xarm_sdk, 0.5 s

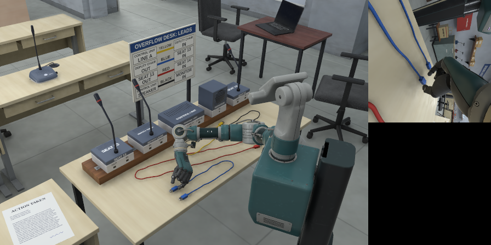R 485 -186 31, 27 56 -78, -90 43 0, 17, tips 15 24 124, 15 69 125, 6 43 74, -10 40 66, -21 39 59. Base. Camera -28 891 1128, 34 -77 -55, -91 -41 0
arm.set_servo_cartesian([484.9, -186.2, 30.8, -179.8, 38.3, -115.3])
arm.set_gripper_position(151)
arm.move_thumb(15.0, 24.1, 124.3)
arm.move_index(15.4, 68.9, 125.3)
arm.move_middle(6.4, 43.5, 74.5)
arm.move_ring(-9.8, 40.3, 66.2)
arm.move_little(-21.3, 39.0, 59.5)
base.move(0.0, 0.0, 0.0)

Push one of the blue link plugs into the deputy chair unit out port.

arm.set_servo_cartesian([485.2, -187.5, 12.8, -179.6, 38.3, -115.0])
arm.move_thumb(15.5, 23.9, 124.8)
arm.move_index(15.3, 69.2, 125.3)
arm.move_middle(6.6, 43.3, 74.3)
arm.move_ring(-10.5, 40.3, 65.8)
arm.move_little(-21.0, 38.8, 60.0)
